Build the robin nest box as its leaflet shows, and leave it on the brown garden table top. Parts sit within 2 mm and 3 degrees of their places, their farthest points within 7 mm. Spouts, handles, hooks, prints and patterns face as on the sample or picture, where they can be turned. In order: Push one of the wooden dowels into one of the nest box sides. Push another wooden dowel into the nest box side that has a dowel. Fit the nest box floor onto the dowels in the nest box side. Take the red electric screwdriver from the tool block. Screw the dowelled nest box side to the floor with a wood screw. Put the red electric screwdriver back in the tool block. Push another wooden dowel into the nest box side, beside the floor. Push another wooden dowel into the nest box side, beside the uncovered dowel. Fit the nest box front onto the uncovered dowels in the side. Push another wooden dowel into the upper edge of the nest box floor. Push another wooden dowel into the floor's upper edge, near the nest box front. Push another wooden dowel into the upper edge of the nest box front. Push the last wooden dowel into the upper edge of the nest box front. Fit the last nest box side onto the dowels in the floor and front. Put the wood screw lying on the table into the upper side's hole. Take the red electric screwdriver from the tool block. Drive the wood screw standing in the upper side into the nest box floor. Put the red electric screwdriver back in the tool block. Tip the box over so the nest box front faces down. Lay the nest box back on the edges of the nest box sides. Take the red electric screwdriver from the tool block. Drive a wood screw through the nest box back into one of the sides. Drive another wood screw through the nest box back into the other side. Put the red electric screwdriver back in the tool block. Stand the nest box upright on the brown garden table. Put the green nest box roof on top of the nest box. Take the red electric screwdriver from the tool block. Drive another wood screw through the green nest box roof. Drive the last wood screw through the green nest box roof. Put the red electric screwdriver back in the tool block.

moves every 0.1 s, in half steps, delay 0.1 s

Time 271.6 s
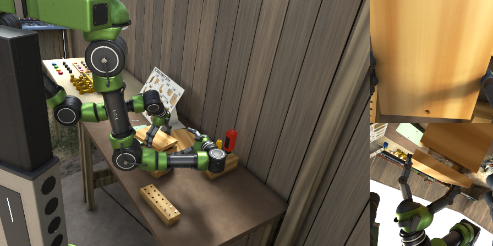C528 R515679536431538561460551424126t500425645i512574647m488574646e460661481 L487690555496600503568501574119t500568646i512432647m488432647e393647528

L496518500
hold
L496512500
hold
hold
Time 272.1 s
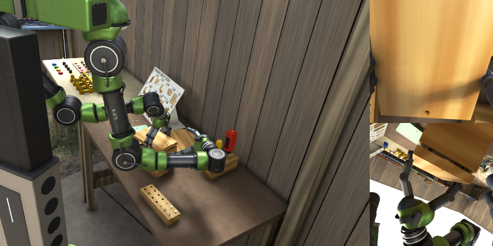C528 R515679536431538561460551424126t500425645i512574647m488574646e460661481 L487692555496600503568500574119t500568646i512432647m488432646e393647528

L498500501500500500500t500464503i500530504m500535504
hold
hold
hold
L497498499
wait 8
Lt500481504i500517504m500520504
Lt500498501i500502501m500502501
Lt500501500i500499500m500499500
Lt500502500i500498500m500498500
Lt500503500i500497500m500497500
Lt500505501m500497501
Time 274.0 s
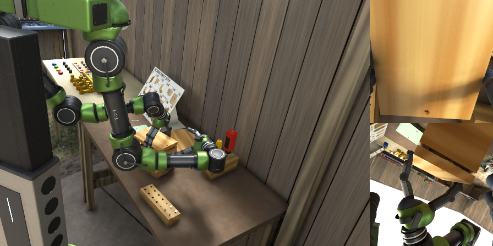C528 R515679536431538561460551424126t500425645i512574647m488574646e460661481 L487692555496600503568500574126t500571645i512428646m488428646e392647528

hold
hold
L496494500
L495488498t500499500
L495478498
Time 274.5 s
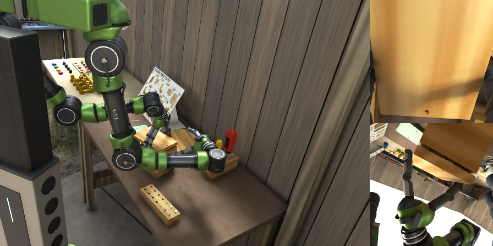C528 R515679536431538561460551424126t500425645i512574647m488574646e460661481 L487691555496600503568500574126t500576646i512426647m488426647e393647528

L495466498
L496464500
L497472499
hold
L497492499
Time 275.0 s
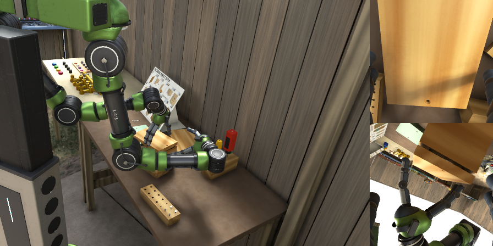C528 R515679536431538561460551424126t500425645i512574647m488574646e460661481 L487686555496600503568500574126t500575646i512426647m488426647e393647528

hold
hold
hold
Lt500493500i500508500m500508500
Lt500488500i500512500m500512500
Li500511499m500510499
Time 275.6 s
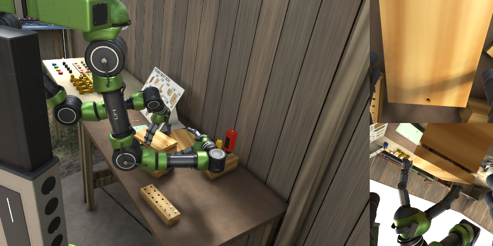C528 R515679536431538561460551424126t500425645i512574647m488574646e460661481 L487686555496600503568500574122t500571646i512432647m488431647e393647528

Lt500490499i500511499m500510499
Lt500490499i500512500m500511499
Lt500489499i500513500m500512500
Lt500488500i500513500m500512500
Lt500487500i500513500m500513500
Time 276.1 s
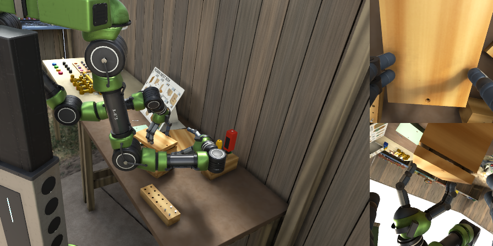C528 R515679536431538561460551424126t500425645i512574647m488574646e460661481 L487686555496600503568500574086t500553645i512451646m488449646e393647528

Lt500487500i500513500m500512500
Lt500488500i500512500m500512500
Lt500488500i500512500m500512500
Lt500488500i500506500m500512500
Lt500495500i500505500m500505500
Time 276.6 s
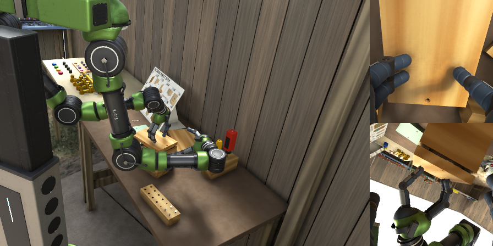C528 R515679536431538561460551424126t500425645i512574647m488574646e460661481 L487686555496600503568500574048t500534645i512469646m488467647e393647528

Lt500495500i500504500m500505500
Lt500494498i500505499m500505499
Lt500498500i500502500m500502500
Lt500493498i500505499m500505499
Lt500501501i500500501m500500501
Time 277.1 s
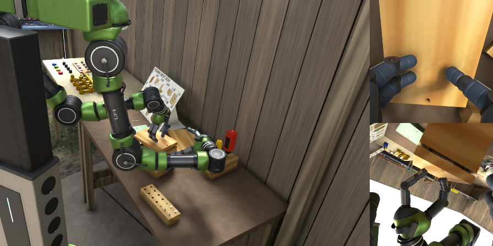C528 R515679536431538561460551424126t500425645i512574647m488574646e460661481 L487686555496600503568500574035t500526645i512474646m488474646e393647528

L499498492
L502496473497500497500
L507496458496500495500i500499500
L509496451493500494500
L507496457
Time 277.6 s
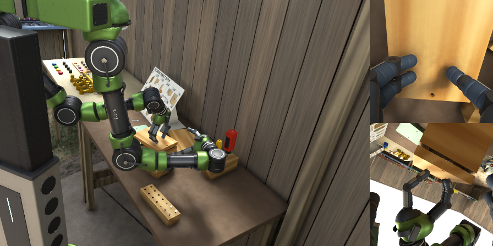C528 R515679536431538561460551423126t500425645i512574647m488574646e460661481 L488686552498600502568500574035t500527645i512474647m488474647e393647527

L504496471497500497500
hold
hold
hold
hold
hold
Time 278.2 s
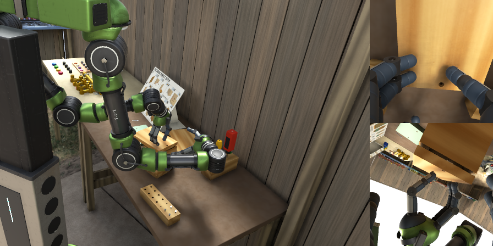C528 R515679536431538561460551423126t500425645i512574647m488574646e460661481 L489685547499600500568501574035t500527646i512474647m488474647e393647526

hold
L497500499
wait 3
L497510499
L497520499
L497528499
L497530499
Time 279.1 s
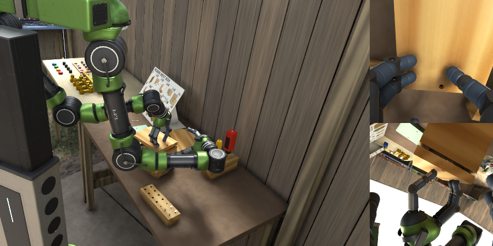C528 R515679536431538561460551424126t500425645i512574647m488574646e460661481 L489687547499600500568501574035t500526645i512474647m488474647e393647526

L495538498t500501500
L497542497m500501500
L497544499
L497546499t500501501
R503500501 Lt500498500i500502500m500502500
